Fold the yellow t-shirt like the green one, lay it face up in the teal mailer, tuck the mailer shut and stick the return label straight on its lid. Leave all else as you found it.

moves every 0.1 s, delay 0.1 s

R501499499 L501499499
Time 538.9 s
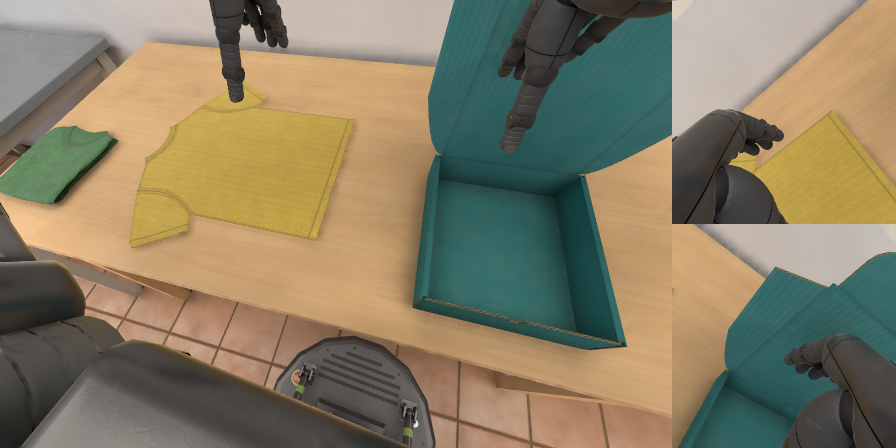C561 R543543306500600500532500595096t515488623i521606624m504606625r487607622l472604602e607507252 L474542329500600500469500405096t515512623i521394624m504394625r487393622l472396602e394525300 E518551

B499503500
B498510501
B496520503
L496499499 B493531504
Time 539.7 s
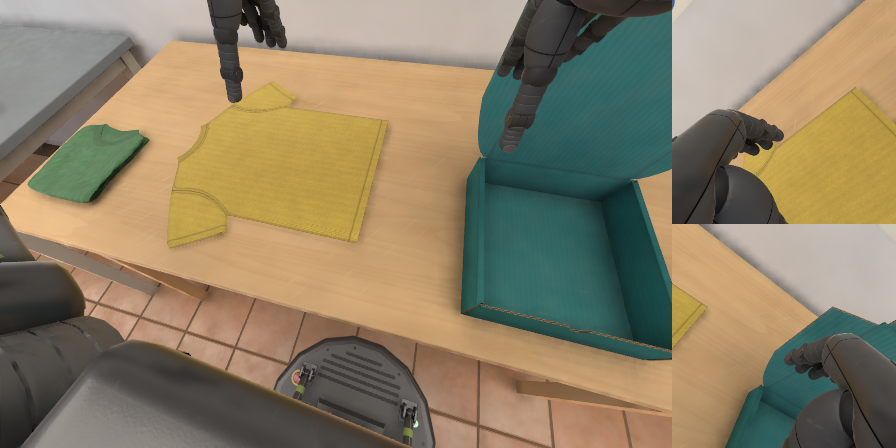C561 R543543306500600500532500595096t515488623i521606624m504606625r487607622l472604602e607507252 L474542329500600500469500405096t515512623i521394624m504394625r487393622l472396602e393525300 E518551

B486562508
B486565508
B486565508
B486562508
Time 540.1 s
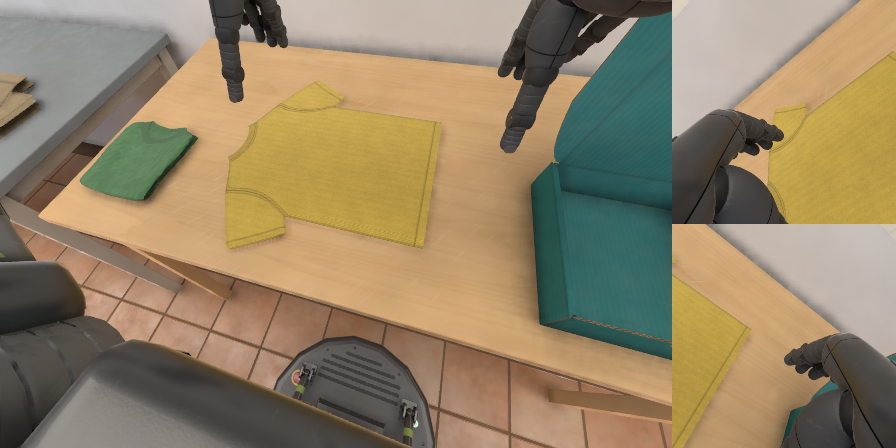C561 R543543306500600500532500595096t515488623i521606624m504606625r487607622l472604602e607507252 L474542329500600500469500405096t515512623i521394624m504394625r487393622l472396602e394525300 E518551

B487557507
B489552506
B490544506
B492536505
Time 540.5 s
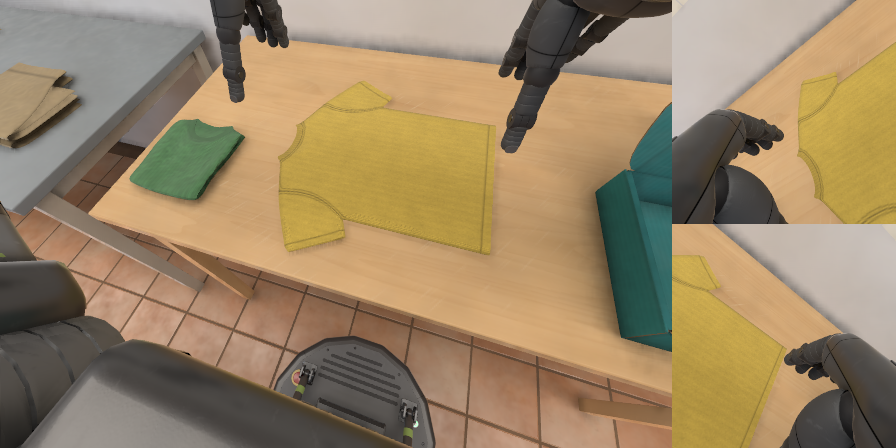C561 R543543306500600500532500595096t515488623i521606624m504606625r487607622l472604602e609507252 L475542329500600500469500405096t515512623i521394624m504394625r487393622l472396602e395525300 E518551

B494527503
B497516502
B499507501
hold
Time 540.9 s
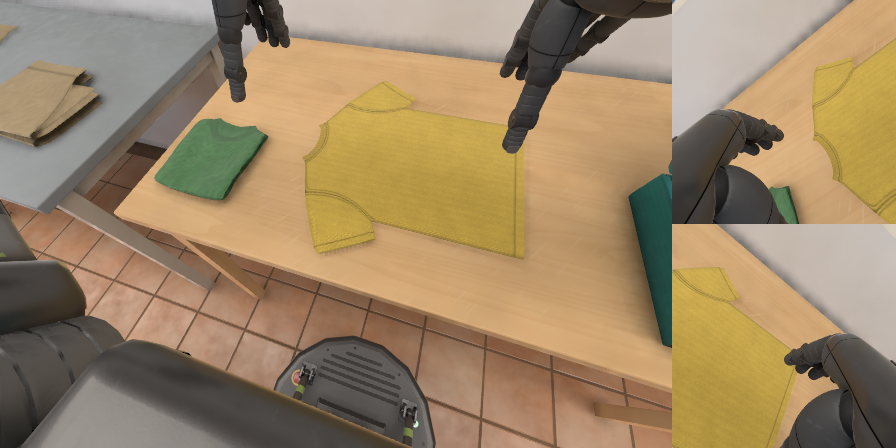C561 R544543306500600500532500595096t515488623i521606624m504606625r487607622l472604602e609508251 L475542329500600500469500405096t515512623i521394624m504394625r487393622l472396602e396524300 E518551

hold
hold
hold
hold
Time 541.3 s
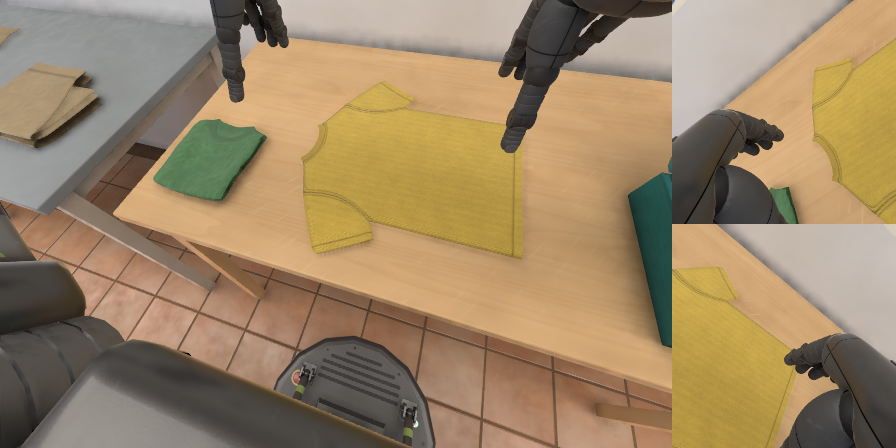C561 R543543306500600500532500595096t515488623i521606624m504606625r487607622l472604602e607507252 L474542329500600500469500405096t515512623i521394624m504394625r487393622l472396602e394525300 E518551

hold
hold
R502500499 L502499500m500501500r500501500
R504503503t500506501i500494501m500494500r500494500l500496502 L505502504t500494501i500506501m500506500r500506500l500504502
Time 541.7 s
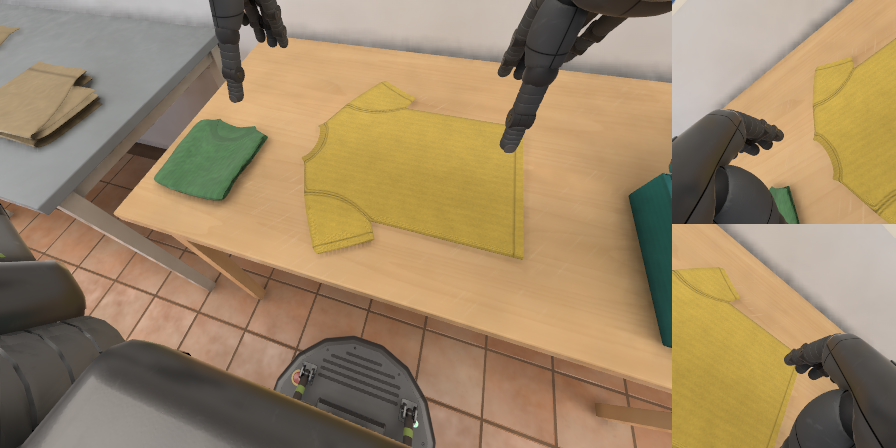C561 R543543306500600500532500595096t515488623i521606624m504606625r487607622l472604602e607507252 L474542329500600500469500405096t515512623i521394624m504394625r487393622l472396602e394525300 E518551

R507506507t500511501i500489501m500488500r500488500l500491504 L508506510t500489501i500511501m500512500r500512500l500509504
R510509511t500511501i500488501m500488500r500488500 L512510514t500488501i500512501m500512500r500512500l500507504
R512511512t500512500i500488500m500488500r500488500l500496502 L514511516t500487500i500512500m500512500r500512500l500504502
R513512513t500512500i500489500m500488500r500488500l501494503 L515511518t500488500i500511500m500512500r500512500l501506503
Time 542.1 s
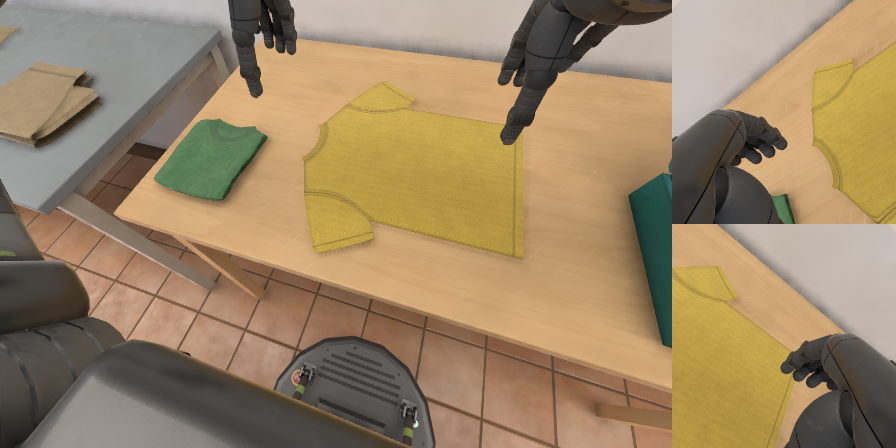C561 R547547311500600499532501595075t515501624i521591626m504592625r488592622l472596606e609511252 L479546335500600499469499405074t515498624i521409626m504408625r488408622l472404606e398526303 E518551

R513512514t500512500i500490500m500488500r500488500l501489503 L515512520t500488500i500510500m500512500r500512500l501511503
R514513516t500502500i500501500m500499500r500495500 L516514521t500498500i500499500m500501500r500505500l500510502
R515514517t500509500i500496500m500499500r500496500l500491500 L517515522t500491500i500504500m500501500r500504500l500509501
R516515517t500501500i500498500m500497500l500499500 L519515523t500499500i500502500m500503500l500501500
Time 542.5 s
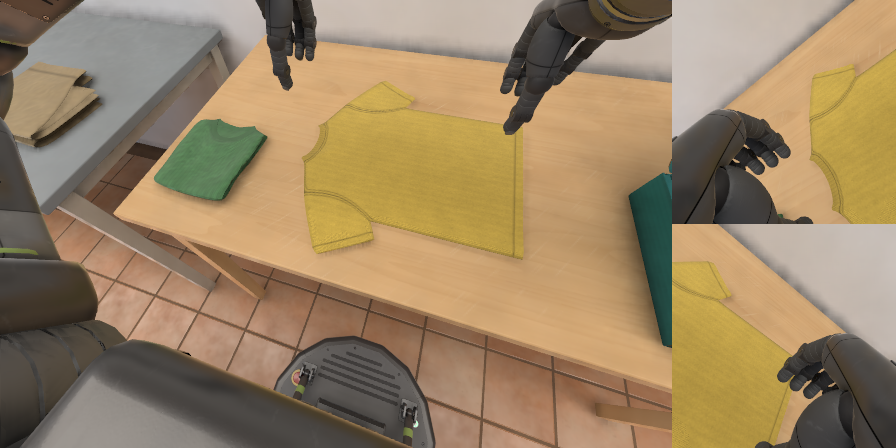C561 R552553317500600499532501595058t515511625i521584626m504584625r488582622l473584609e612516253 L485552344500600499469499405057t515488625i521416626m504416625r488418622l472416609e403528308 E518551

R517516518t500503500i500496500m500495500r500496500l500497500 L520516525t500497500i500504500m500505500r500503500l500503500e517503511
R517517519t500502500i500496500m500495500r500498500 L520517526t500501500i500501500m500501500r500502500l500503500
R517517519t501511498i500494499m500498499 L520516526t500488498i500507499m500502499
R518518520t500501500i500498500m500498500 L521518527t500499500i500502500m500502500
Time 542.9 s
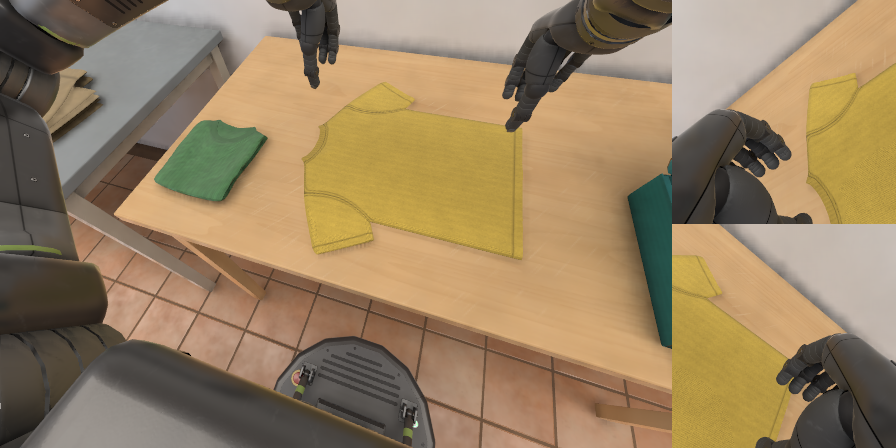C560 R559560326500600499531501595046t515517624i521578625m504579625r488579622l473581609e613521253 L494560355500600499469499405048t515483624i521421625m504420625r488421622l473420609e411530313 E518551

R518517521t500498500 L521518528t500495500i500503500m500503500
R518517521i500501500 L521518528t500504500i500499500m500501500
R518518520501500500500t500499500 L521517527t500503500
R518518520 L521517527e525506509
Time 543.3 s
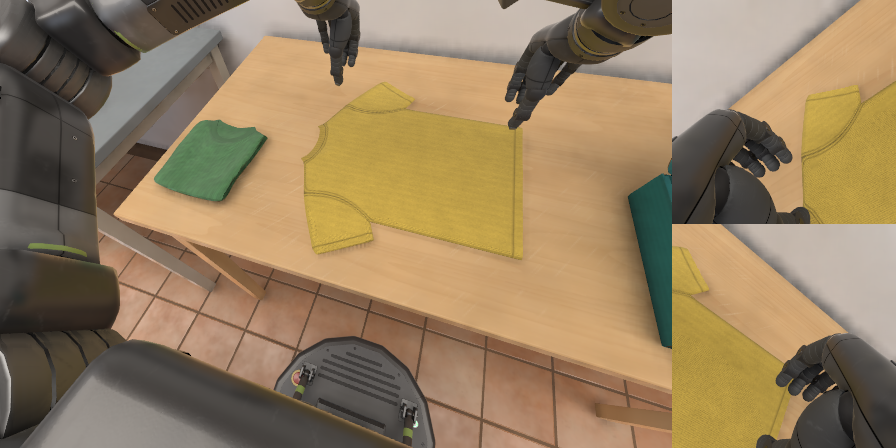C561 R567568335500600499531501595047t515516624i521578625m504578625r488579622l473581609e614527254 L502568367500600499469499405045t515483624i521422625m504422625r488421622l472420609e421534317 E518551

R518517520 L521518528501500500500e526505508
R517517520 L521516528
R517516520 L520516527
R516517519 L519517526
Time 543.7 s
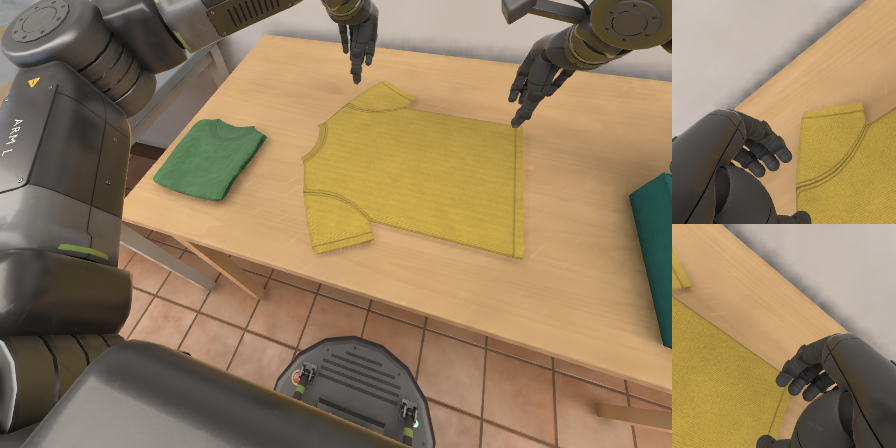C561 R574575344500600499531501595047t515516624i521578625m504578625r488579622l473581609e614531256 L511575379499600499468499405047t515484624i521422625m504422625r488421622l472420609e433536320 E518551

R516516519 L519517525
R515515518 L519515524
R515514517 L518514523
R514514516 L516513522
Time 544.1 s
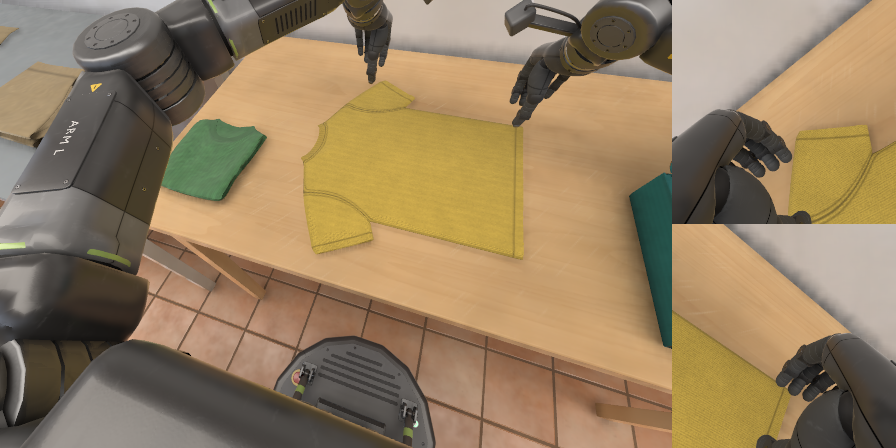C561 R581583352500600500531501595047t515516624i521578625m504578625r488579622l473581609e612536259 L519582390500600499469499405047t515484624i521422625m504422625r488421622l472420609e446540322 E518551

R513513515 L515512521
R512512514 L514511519
R510510513 L513511517
R509509511 L512509516
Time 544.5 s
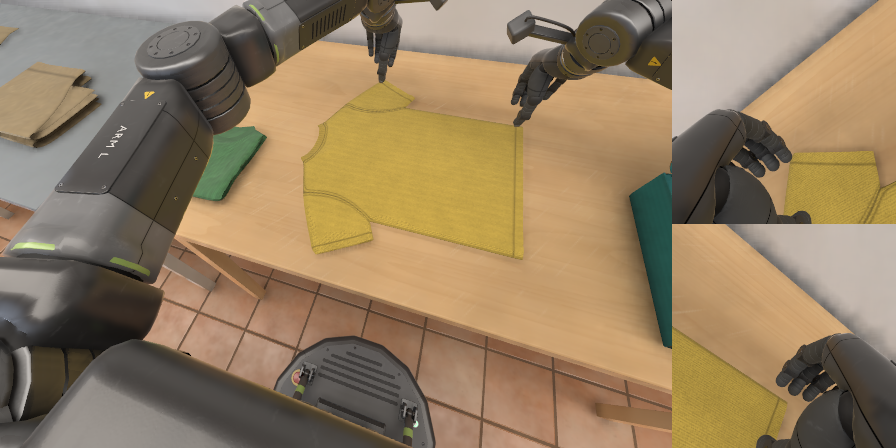C561 R586588358500600500531500595047t515516624i521578625m504578625r488579622l473581609e610539261 L525588398500600499469499405047t515484624i521422625m504422625r488421622l472420609e460543320 E518551

R508508509 L510508513
R505504505
L500500501501500500500
L498498499
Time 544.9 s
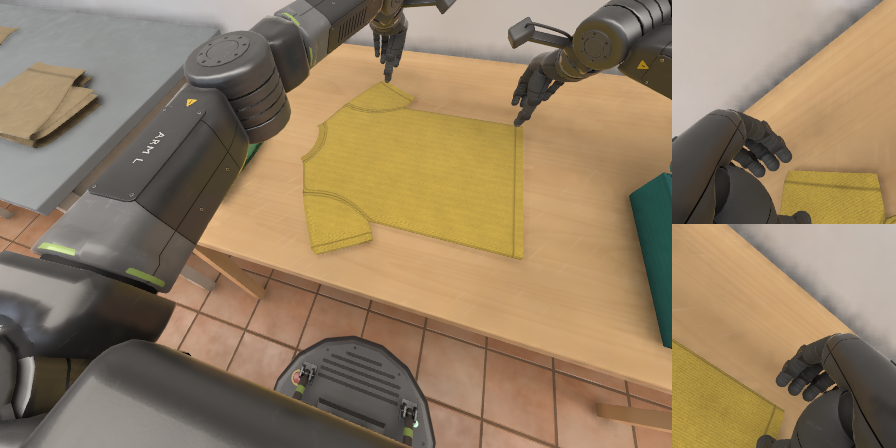C561 R588591361500600500531500595047t515516624i521578625m504578625r488579622l473581609e609540263 L528590402500600499468499405047t515484624i521422625m504422625r488421622l472420609e469544318 E518551

hold
hold
hold
L498498497
R498498499
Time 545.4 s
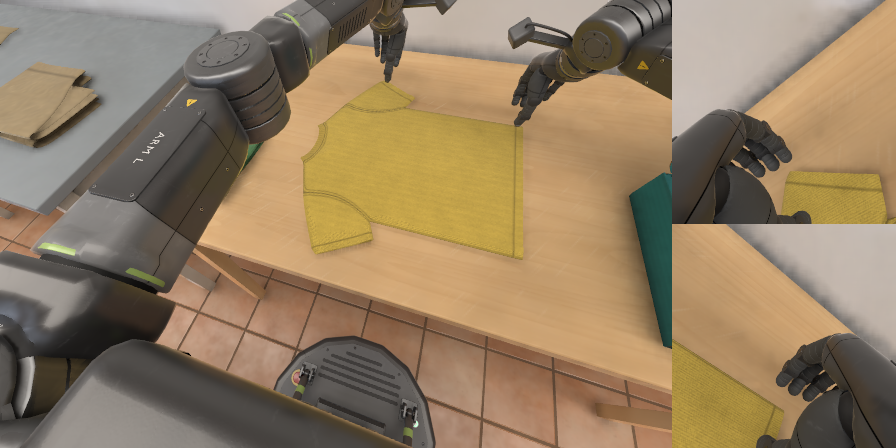C561 R588591361500600500532500595047t515516624i521578625m504578625r488579622l473581609e609540263 L528590402500600500468500405047t515484624i521422625m504422625r488421622l472420609e469545318 E518551

hold
L498498498
R500498499
hold
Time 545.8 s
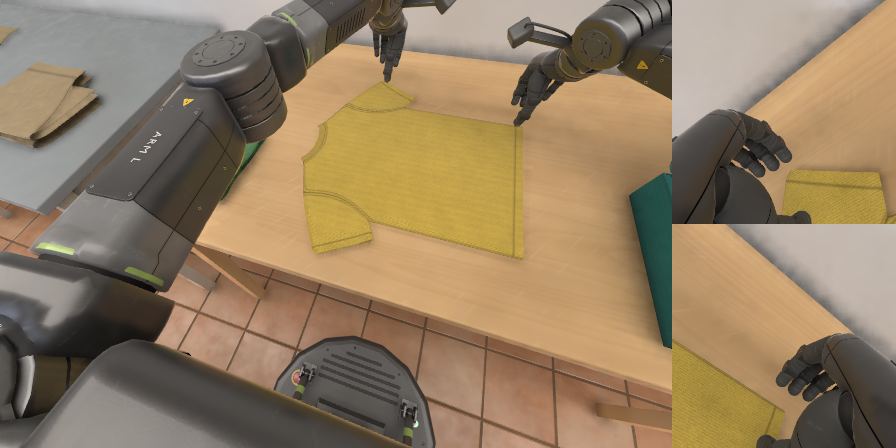C561 R588590361500600500532500595047t515516624i521578625m504578625r488579622l473581609e609540263 L528590402500600500468500405047t515484624i521422625m504422625r488421622l472420609e468544319 E518551

R499500499t500501500r500497500l500497500 L499500498t500499500r500503500l500503500
R499503499t500508500i500496500m500498500 L499503498t500494500i500503500m500501500
R499507499t500501500i500499500m500499500 L499507499t500499500i500501500r500501500l500500499
R499509499t500508499i500495500m500497500 L499509499t500496500i500502500m500501500r500501500l500500499
R499510500t500498500i500499500m500499500 L499510499t501489498i500506499m500504499
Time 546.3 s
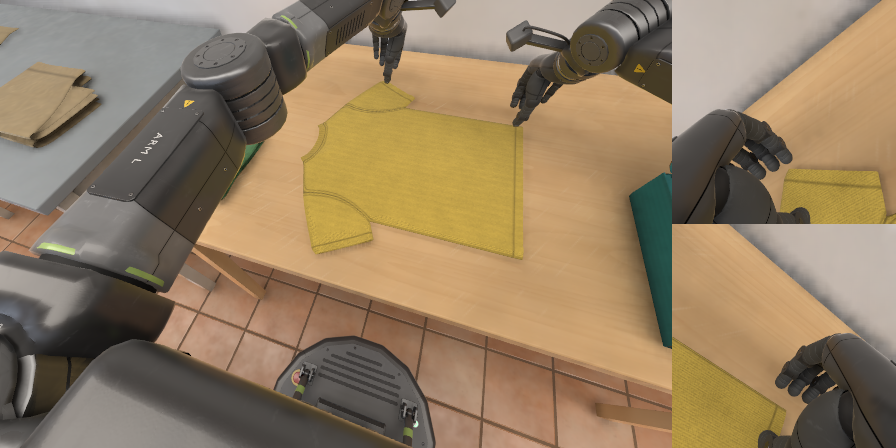C561 R588593361500600500532500595041t515520624i521576625m504576625r488576622l473578609e609542263 L528592402500600500468500405043t515481624i521424625m504423625r488424622l472422609e469546318 E518551

R499509500 L499511499t500499500i500501500m500500501l500501500
R499509500 L498510500t500504500m500501500
R499508499i500501500e498501502 L499508499t499507501m500500501
R499505499 L498505499m500501500
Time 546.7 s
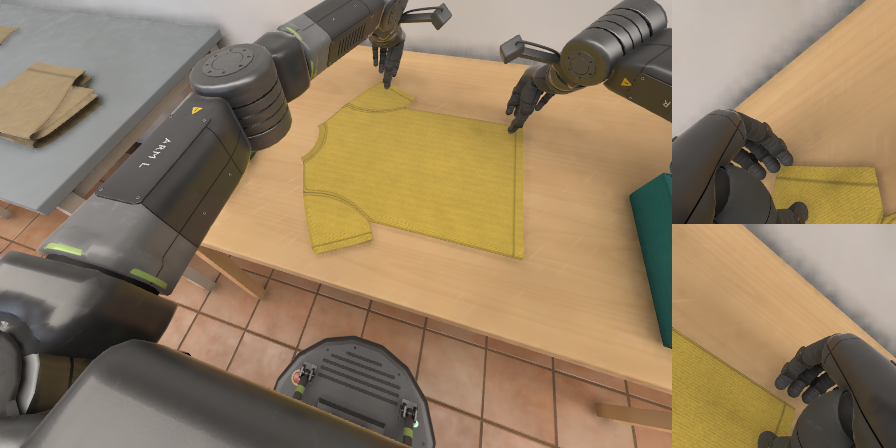C561 R588597361500600500532500595041t515519624i521574625m504575625r488576622l473578609e609543263 L528597403500600500468500405040t515479624i521425625m504424625r488424622l472423609e470548318 E518551

R499501499
hold
R499499499 L499499498
hold
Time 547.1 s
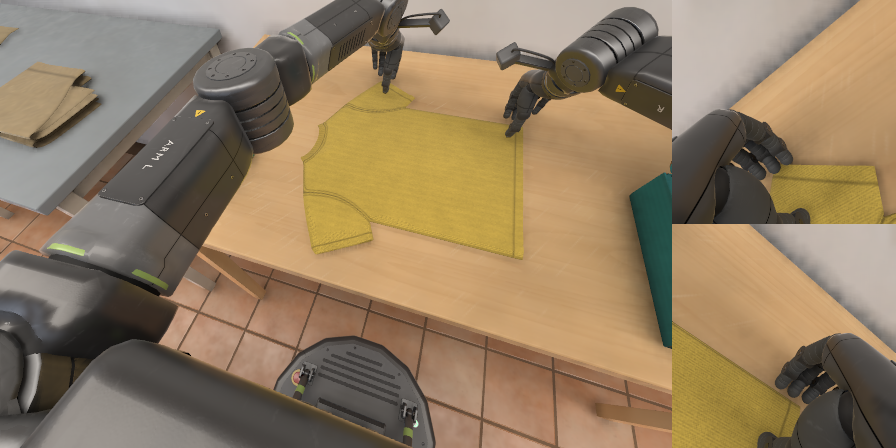C561 R588598361500600500532500595042t515518624i521575625m504575625r488576622l473578609e609543263 L528598403500600500468500405042t515482624i521425625m504425625r488424622l472423609e470549318 E518551

hold
R499499499
R499500499 L499500498
R499501499 L499501498
R499502499 L499502498
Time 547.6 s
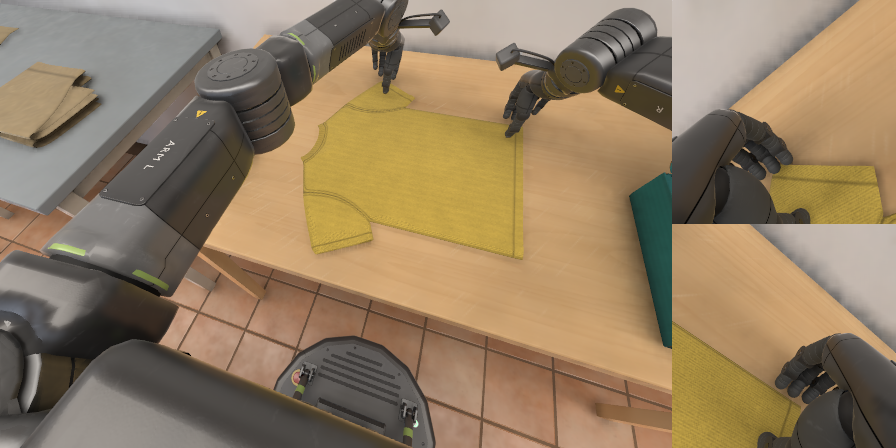C561 R588599361500600500532500595042t515518624i521575625m504575625r488576622l473578609e609543263 L528599403500600500468500405042t515482624i521425625m504425625r488424622l472423609e470549318 E518551

R499502499 L498501498
R499502499 L498502498
R499501499 L498501498
R500501499 L499501498
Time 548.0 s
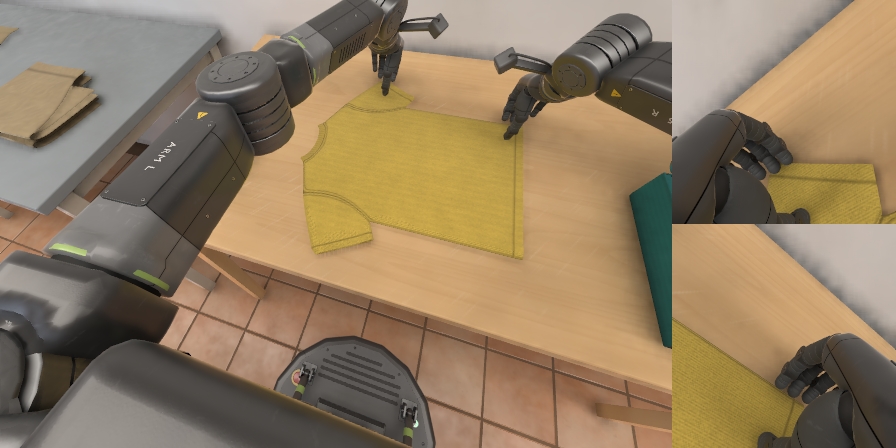C561 R588600361500600500532500595042t515518624i521575625m504575625r488576622l473578609e609544263 L528600403500600500468500405042t515482624i521425625m504425625r488424622l472423609e470550318 E518551

R500501499 L499501498
R500502499 L499502498
R499502499 L499502498
R499502499 L499501498
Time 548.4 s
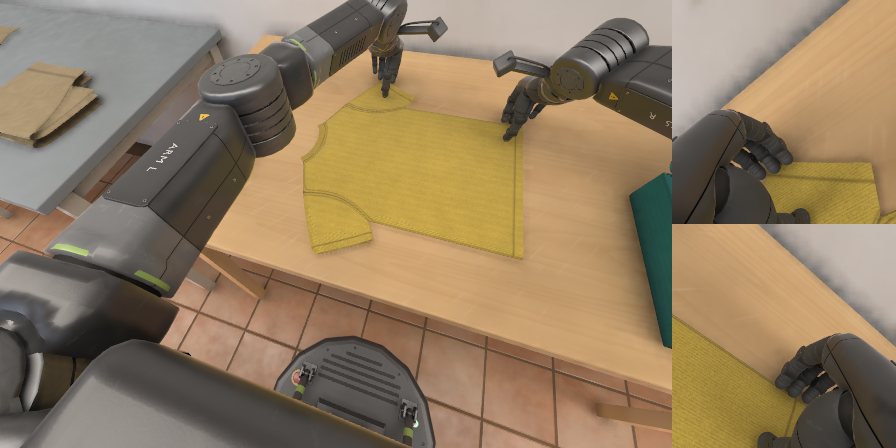C561 R588601361500600500532500595042t515518624i521575625m504575625r488576622l473578609e609544263 L528601403500600500468500405042t515482624i521425625m504425625r488424622l472423609e470550318 E518551

L498501498
R499500499
hold
hold
hold
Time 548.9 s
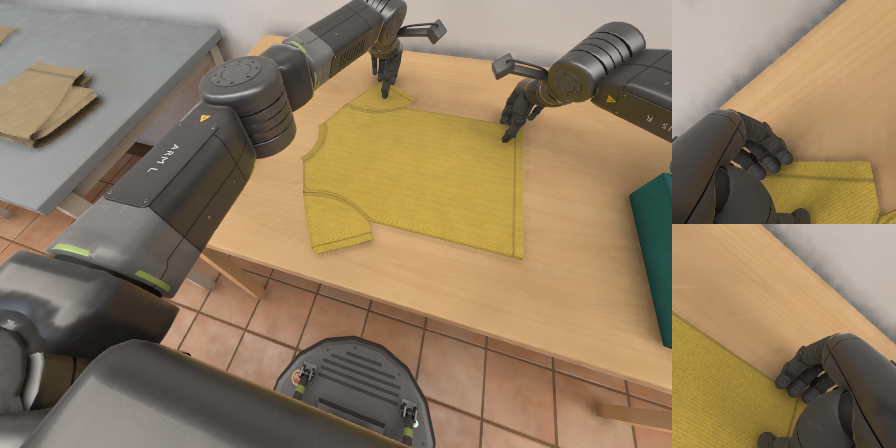C561 R588602361500600500532500595042t515518624i521575625m504575625r488576622l473578609e609545263 L528602403500600500468500405042t515482624i521425625m504425625r488424622l472423609e470551318 E518551

hold
R499500499 L499500498
R499501499 L499501498
R499502499 L499502497
R499503499
hold
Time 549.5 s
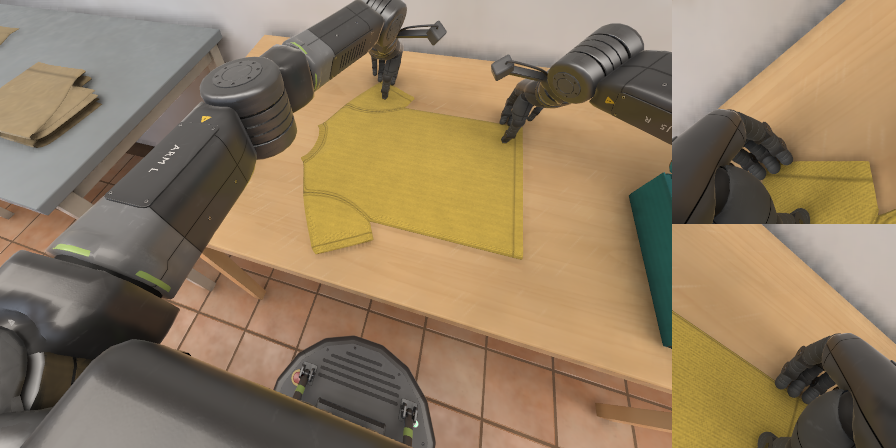C561 R588602361500600500532500595042t515519624i521575625m504575625r488576622l473578609e609545264 L528602403500600500468500405041t515481624i521425625m504425625r488424622l472423609e470551318 E518551

L499502499
Lt501500500
L499503498t501500500m500499500
hold
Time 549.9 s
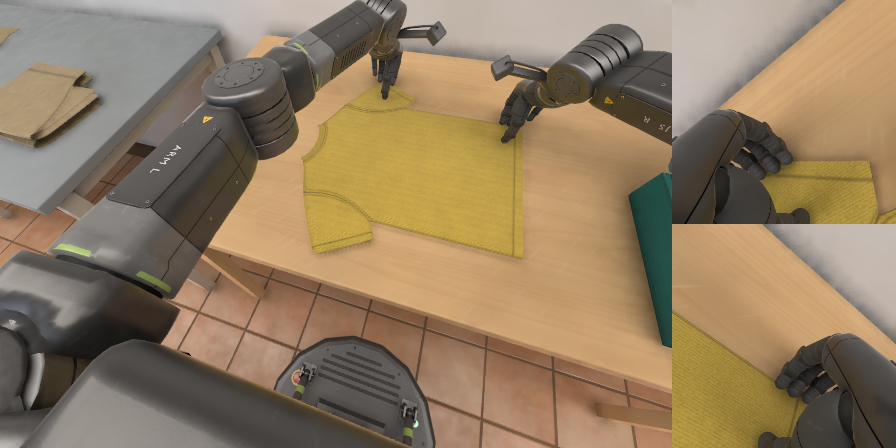C561 R588602361500600500532500595042t515519624i521575625m504575625r488576622l473578609e609545264 L528603403500600500468500405041t515481624i521425625m504425625r488424622l472423609e471551318 E518551

L499502498
hold
Lm499500501
Rt501500501
Lt501501501
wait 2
Rt500506500i500495500m500495500r500495500l500495500 Lt501495500i500505500m500505500r500505500l500506501
R499502498 L498502497t500494500
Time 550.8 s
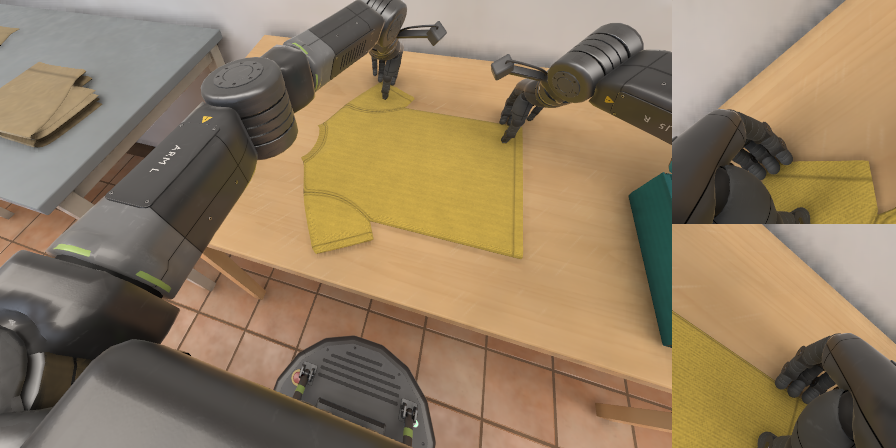C561 R588602361500600500532500595041t515519625i521575625m504575625r488576622l473578609e609545264 L528602403500600500468500405041t515481625i521425625m503425625r488425622l472423609e471551318 E518551

R499502497i500495500m500495500r500495500l500495500 L498502496i500505500m501505500r500505500l500506500
R499502497t501507499i500495500m500495500r500495500l500495500 L498503496t500494500i500505500m501505500r500505500l500505500
R499502497i500495500m500495500r500495500l500495500 L498503497t500494499i500505500m500505500r500505500l500505500
R499502496t501506500i500495500m500495500r500495500l500495500 L498502496t500494499i500505500m500505500r500505500l500505500
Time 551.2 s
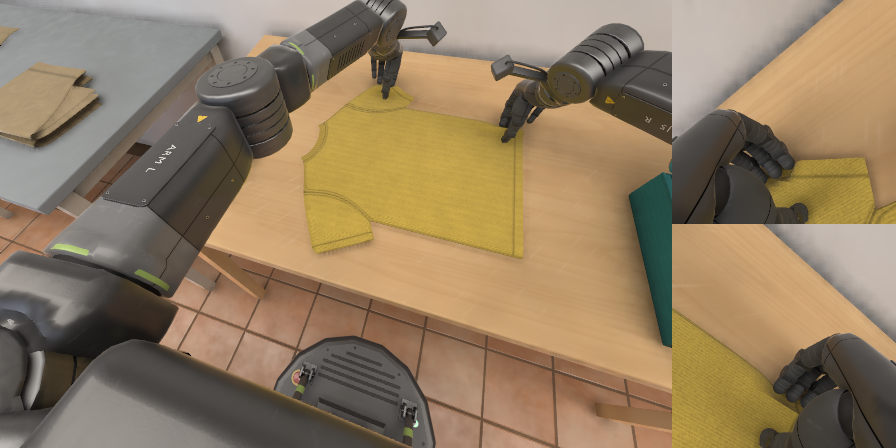C561 R588602360500600500532500595029t514524625i521568625m504568625r488568622l473570609e609545264 L528602402500600500468500405029t515476625i521432625m504432625r488432622l472431609e468551319 E518551

R499502496i500495500m500495500r500495500l500495500 Lt500494500i500505500m500505500r500505500l500506500
R499502496t500504500i500495500m500495500r500495500l500495500 L498502497i500505500m500505500r500505500l500506500
Rt500505500i500495500m500495500r500495500l500495500 L497503496t501495500i500505500m500505500r500505500l500506500
R499502497t500505500i500495500m500495500r500494500l500495500 L497503496t501494500i500505500m500505500r500505500l500506500
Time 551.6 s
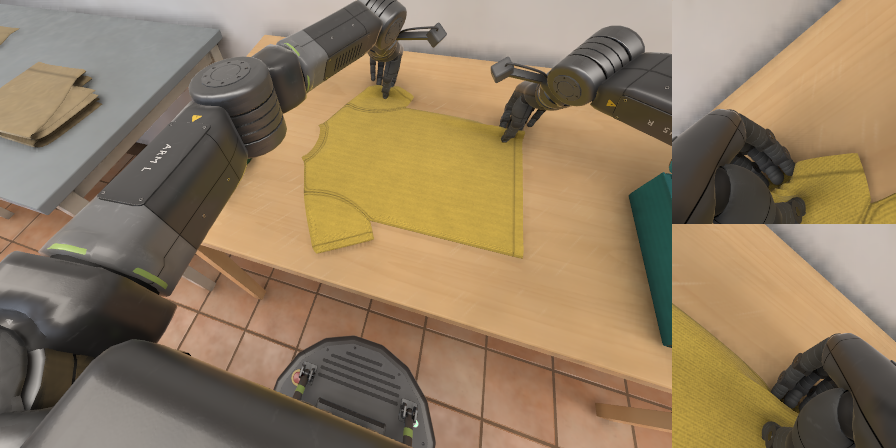C561 R587602359500600500532500595018t515529624i521561625m504561625r488562622l472564609e610545263 L527602401500600500468500405017t515471625i521438625m504439625r488438622l472439609e466551320 E518551

R499502496t500505500i500495500m500495500r500494500l500495500 L498503496t500494500i500505500m500505500r500505500l500506500
R499503496t500506500i500494500m500495500r500494500l500495500 L498503497t500494500i500505500m500505500r500505500l501506500
R499502497t500506500i500494500m500495500r500494500l500495500 L498503497t500493500i500505500m500505500r500505500l501506500
R499502497t500506500i500494500m500495500r500494500l500495500 L498503496t500493499i500506500m500505500r500506500l500506500
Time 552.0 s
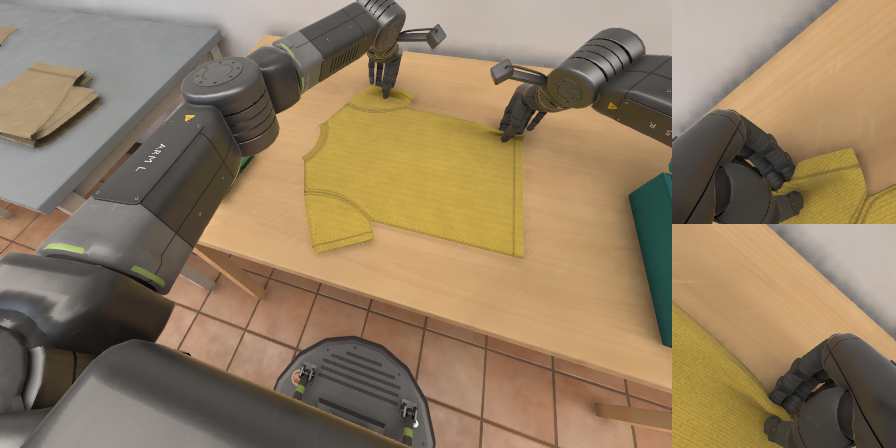C561 R587602358500600500532500595007t515534625i521555626m504555626r488554622l472557609e611545262 L527602400500600500468500405005t515465625i521444626m504445625r488445622l472446610e464552320 E518551

R500503497t500507500i500493499m500494500r500494500l500495500 L498503497t500492499i500506499m500505500r500506500
Rt501508499i500493498m500494499l500494500 Lt501492499i500507498m500505500r500506500
R500503498t501506499i500495499m500498499r500497499 L498503499t501495499i500504499m500501499
Rt502517494i499489496m500496497 L498503499500500500500t502484494i499510496m500504497
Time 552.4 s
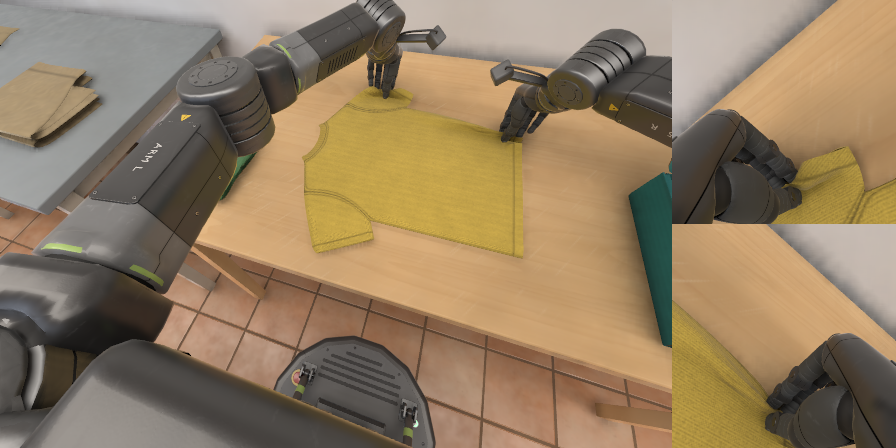C561 R587602358500600500531500595000t515537626i522552626m504551626r488548622l472550610e611545262 L527602399500600500468500405000t514462626i521447626m504449626r488452622l472451610e463552320 E518551

R500502499t503528488i498484493m501493496 Lt503472488i498516493m501507496
Rt504536483i497480491m501491495 Lt505465483i498520491m501510495
Rm501491495
hold
